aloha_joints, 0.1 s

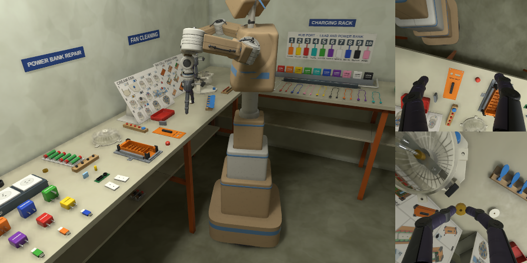R joints 102 48 -118 75 -73 13 -5, 434 -441 1005, 0 0 -100, -53 85 0, 17, tips 0 -17 145, 0 16 146. L joints 114 43 -116 128 -72 8 82, 314 277 1049, 1 0 -100, 0 100 0, 126, tips 0 75 146, 0 -74 147. Torso joints 614. Base. Camera -4 1596 1587, 19 -87 -46, -98 -19 -4
[1.996, 0.748, -2.021, 2.231, -1.259, 0.139, 1.437, 1.00, 0.000, 0.075, 0.146, 0.000, -0.074, 0.147, 1.785, 0.830, -2.058, 1.301, -1.280, 0.224, -0.085, 0.13, 0.000, -0.017, 0.145, 0.000, 0.016, 0.146, 0.614, 0.000, 0.000, 0.000]

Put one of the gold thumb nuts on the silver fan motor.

[1.997, 0.748, -2.021, 2.233, -1.259, 0.138, 1.438, 1.00, 0.000, 0.075, 0.146, 0.000, -0.074, 0.147, 1.875, 0.802, -2.171, 1.122, -1.311, 0.353, -0.563, 0.01, 0.000, -0.005, 0.141, 0.000, -0.002, 0.139, 0.614, 0.000, 0.000, 0.000]
